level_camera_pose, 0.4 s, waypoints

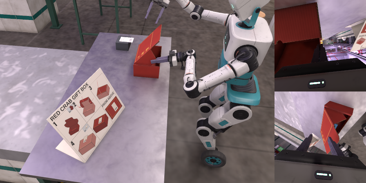R 100 650 1434, -41 74 -53, 91 40 -15, 70. L 107 840 1198, -95 27 13, -14 0 -99, 2. Base. Camera 981, 0 69 73, 100 0 0
R525662608459574447591540485070 L527710550405527513486500401002 B500500500

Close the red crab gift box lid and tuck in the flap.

R525666583459575448590541487070 L527710550405529513486500401000
